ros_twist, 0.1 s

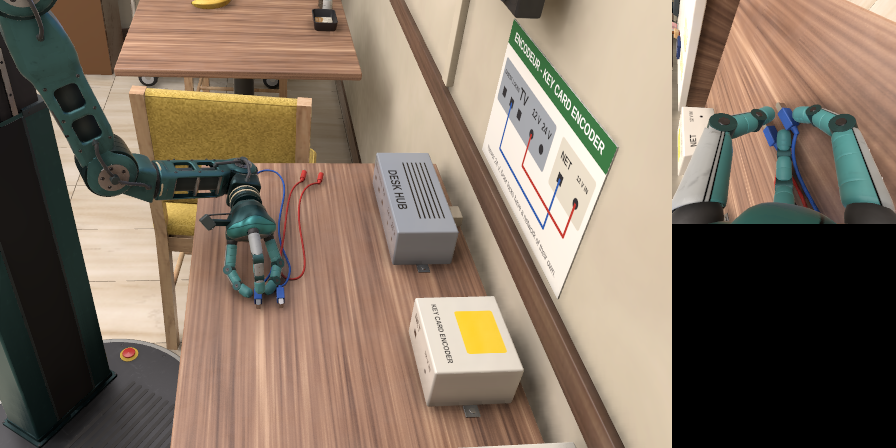R 398 115 22, 55 -57 -61, -43 44 -79, 26, tips 0 -21 153, 18 10 152, -18 10 152. Base. Camera 887 -583 855, -35 70 -62, 87 49 7

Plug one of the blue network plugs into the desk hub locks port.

twist: {linear: {x: 0.001, y: 0.003, z: -0.006}, angular: {x: 0.00, y: 0.00, z: 0.00}}
gripper: {position: 0.026}
thumb: {thumb_x: 0.000, thumb_y: 0.000, thumb_z: 0.000}
index: {index_x: 0.000, index_y: 0.000, index_z: 0.000}
middle: {middle_x: 0.000, middle_y: 0.000, middle_z: 0.000}
cmd_vel: {linear: {x: 0.000, y: 0.000}, angular: {z: 0.00}}
